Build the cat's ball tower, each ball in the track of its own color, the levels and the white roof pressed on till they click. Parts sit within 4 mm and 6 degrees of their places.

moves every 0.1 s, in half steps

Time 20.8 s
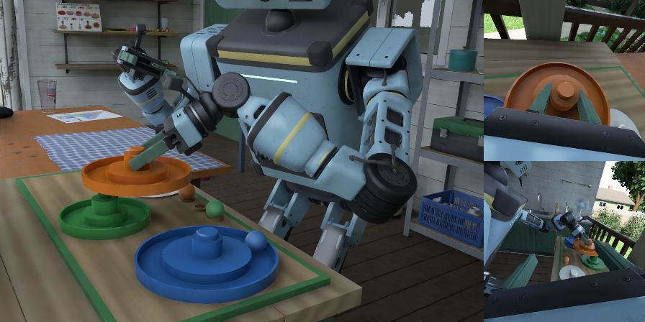C516 R446531561551507414421464450110e444585652 L454564462419556483479499598047e563568451

L572500418500474500500
L572502418500476500500e571490487
L571504415501476498500e575486488
L570506417500480500500
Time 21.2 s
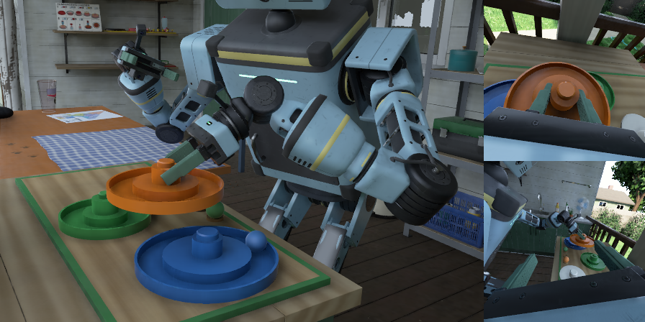C516 R446530561551507414421464450110e444585652 L469565444424557469462499592047e579566448

L569508419500482500500
L566512426500486500500
L557512437500490500500
L541512454
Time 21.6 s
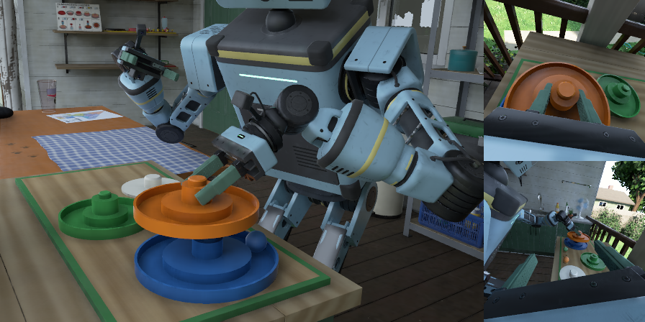C516 R446531561551507414421464450110e445585652 L483567428428557461452499588047e594564449

L523512471498498499500
L513510486
hold
hold
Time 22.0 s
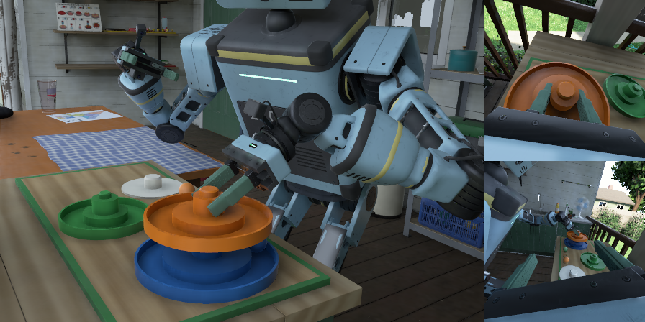C516 R446531561551507414421464450110e445585652 L487569424428557460451500587047e599564450

hold
L498506499
L498514499
L500518500
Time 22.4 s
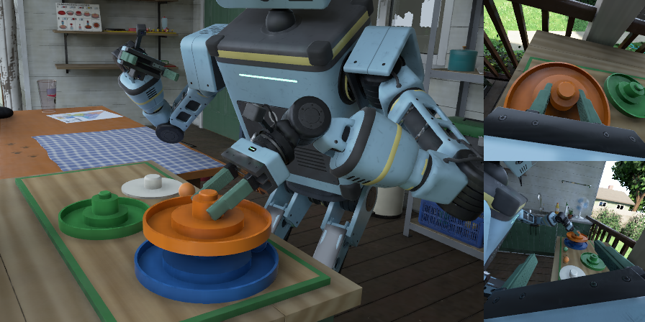C516 R446531561551507414421464450110e445585652 L487571424428557460451500587047e599564450

L500516500
L500514500
L500516500
L500520500
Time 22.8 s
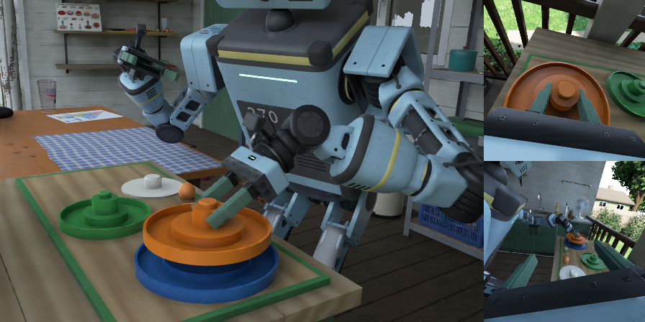C516 R446531561551507414421464450110e445585652 L487574424428557460451500587047e599566451

L500522500e507502503
L502530501
L502536501
L500536500
